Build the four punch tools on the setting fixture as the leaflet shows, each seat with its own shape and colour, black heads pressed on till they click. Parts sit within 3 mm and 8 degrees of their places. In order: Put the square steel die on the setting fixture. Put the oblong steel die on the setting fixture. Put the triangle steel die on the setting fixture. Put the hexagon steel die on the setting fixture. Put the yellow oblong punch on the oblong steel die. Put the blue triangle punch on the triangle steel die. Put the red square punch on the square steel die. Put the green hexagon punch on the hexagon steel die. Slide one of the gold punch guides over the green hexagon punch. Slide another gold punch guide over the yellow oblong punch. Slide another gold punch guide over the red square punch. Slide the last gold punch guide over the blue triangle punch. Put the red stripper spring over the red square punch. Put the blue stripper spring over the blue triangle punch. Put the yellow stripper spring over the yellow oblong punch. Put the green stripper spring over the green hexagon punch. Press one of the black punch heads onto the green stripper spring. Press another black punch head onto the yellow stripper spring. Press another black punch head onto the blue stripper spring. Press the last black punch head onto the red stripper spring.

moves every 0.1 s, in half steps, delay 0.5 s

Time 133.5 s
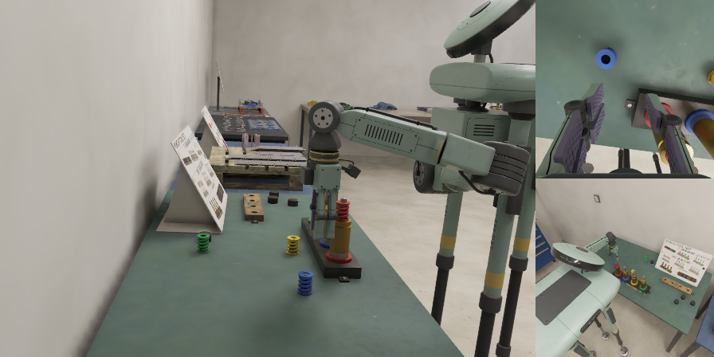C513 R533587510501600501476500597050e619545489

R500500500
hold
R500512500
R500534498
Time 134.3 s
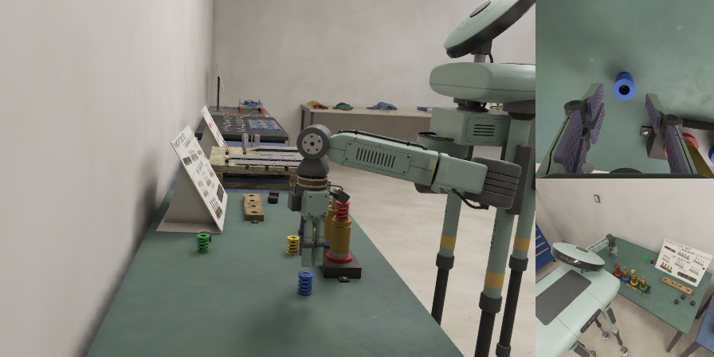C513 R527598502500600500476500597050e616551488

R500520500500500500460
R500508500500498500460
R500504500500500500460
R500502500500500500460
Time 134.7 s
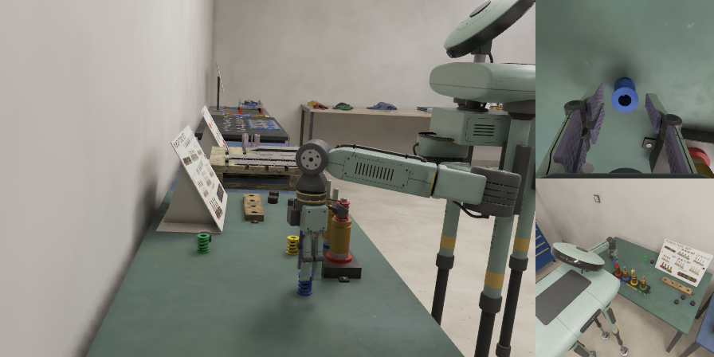C513 R527607501500600500476500597050e616555488

R500500500500500500461
R500500500
hold
hold
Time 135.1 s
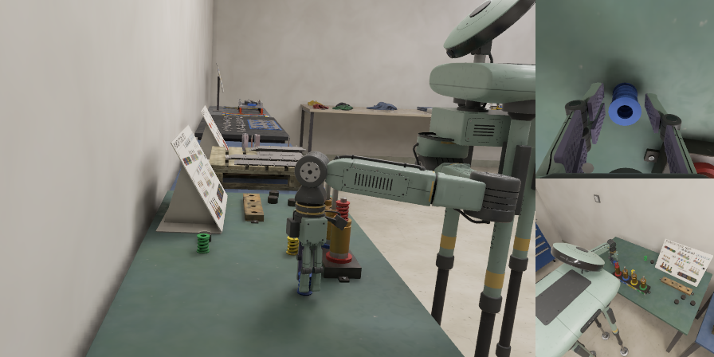C513 R527612501500600500475500597046e616558487

hold
R500476510
R500452524
R501436546e492464504
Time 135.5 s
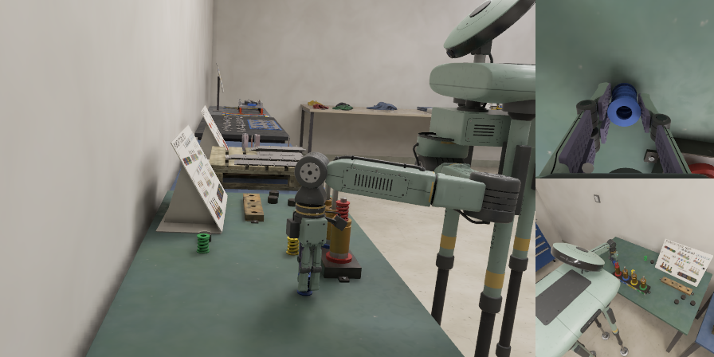C513 R527613501500600500475500597032e616558487

R503428566e484454508
R507420580e482450510
R511420582e480452512
R515416582e484452512
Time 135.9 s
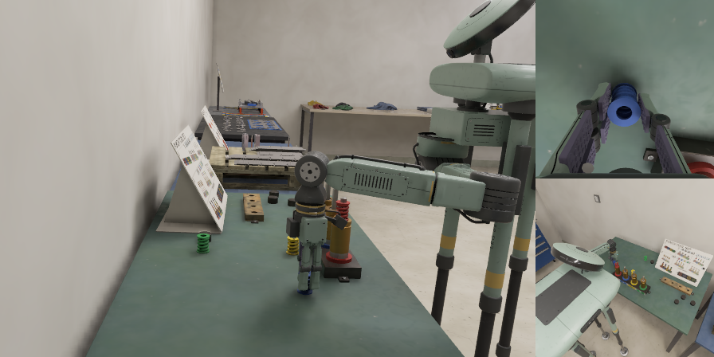C513 R527611502500600500475500597032e616557488

R521418580e486452514
R525416582e488450516
R531418582e490446520
R539426582
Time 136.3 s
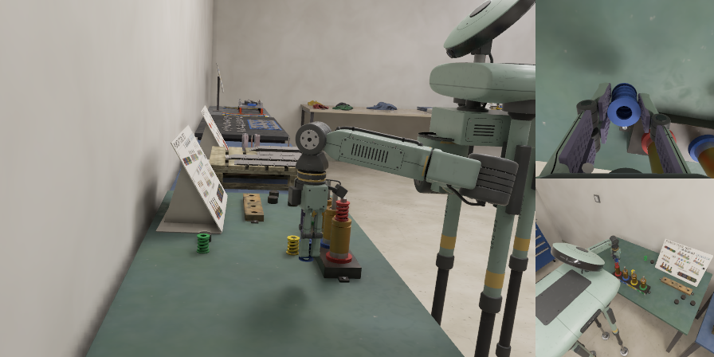C513 R528595515500600499475501597032e614548489

R545438583
R549456579
R549474571
R537496550e494498502
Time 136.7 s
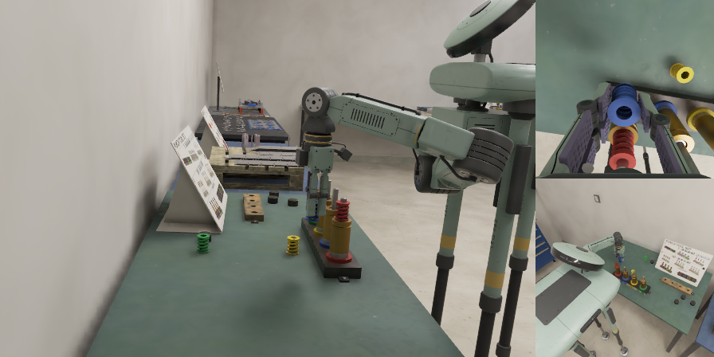C513 R533577533500600499475501597032e610537492

R524510530
R512510514
hold
hold
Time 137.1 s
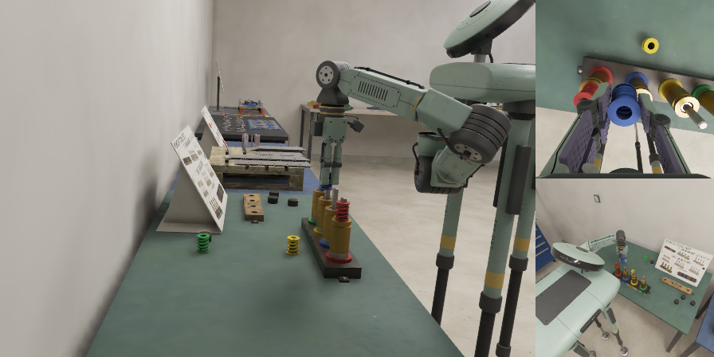C513 R542563551500600499475501597032e610527496

hold
R500504500
R500510500
R500526498
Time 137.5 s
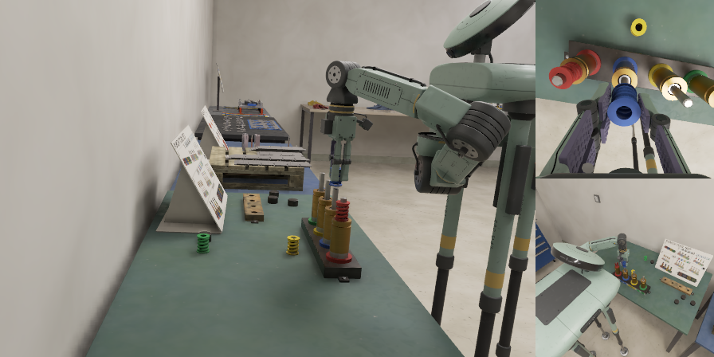C513 R548564559500600500476500597032e609526497

R502542498
R500554500
R500556500
R500544500
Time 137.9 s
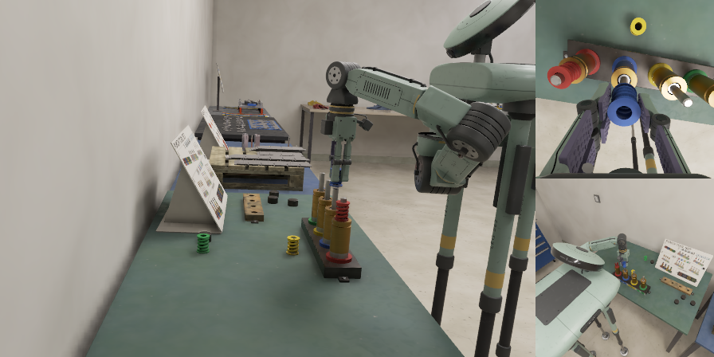C513 R548564559500600500475500597032e609527497

R500528500e504506496
R500512500
R500502500
hold
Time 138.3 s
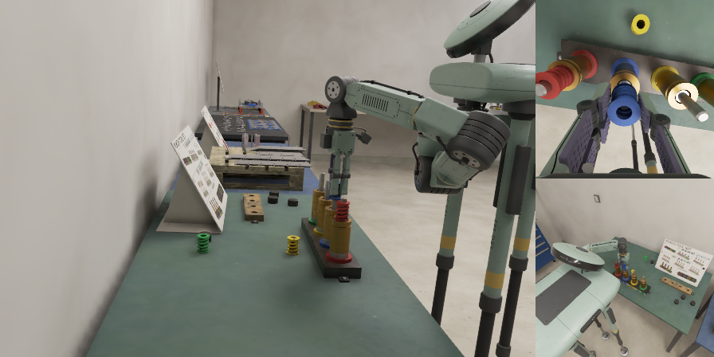C513 R548574559500600500476500597032e609531495

hold
R500502500500500500518
hold
hold
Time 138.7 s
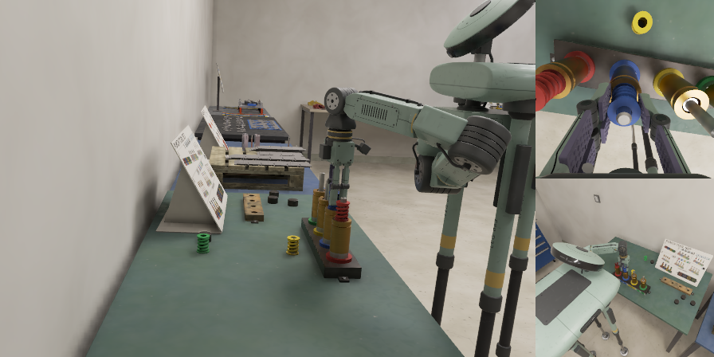C513 R548580559500600500476500597032e609533494

hold
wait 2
R500482500
R498454500500498500500
R486440500500492500500
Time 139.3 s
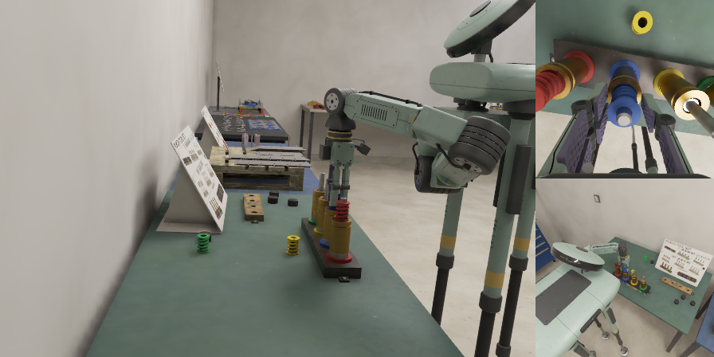C513 R548580559500600500476500597044e609533494

R468444502500484500500
R446468503500476500500e472460524
R430500503500468500500e450486517
R430540503500466500500e438522505
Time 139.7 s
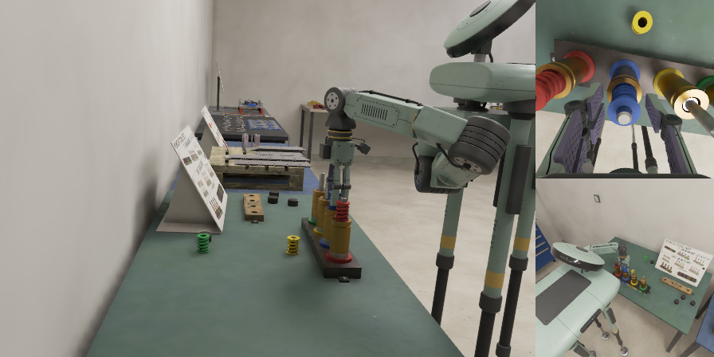C513 R549578559500600500476500597050e609533494

R438582501500470502500
R452602501500476502500
R462604502500480502500
R468590502500484502500
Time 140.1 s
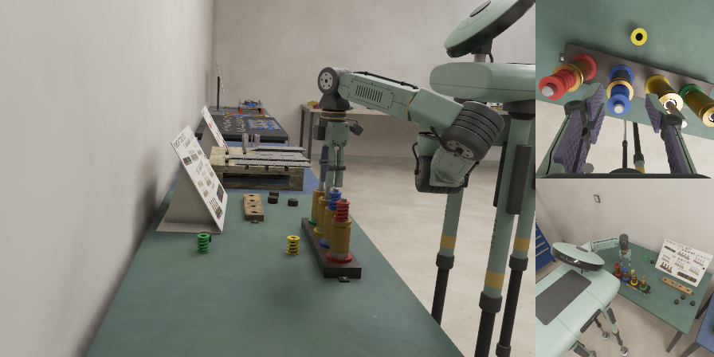C513 R542567559500600500464500593050e605525498

R476570502500488502500e480522500
R486544502e490510500
R496518500500498502500
hold
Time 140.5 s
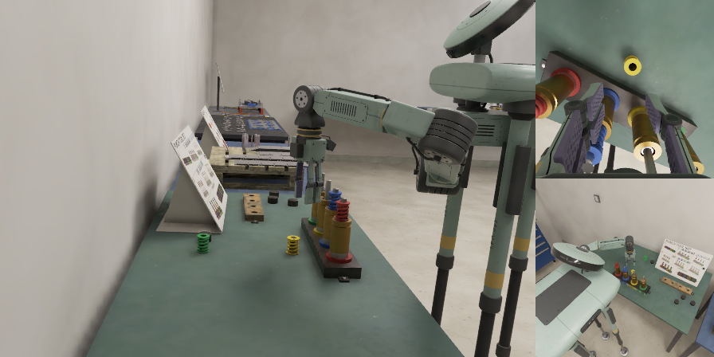C513 R528582560501600500444500583050e594531498

hold
hold
R502522502
R504546502
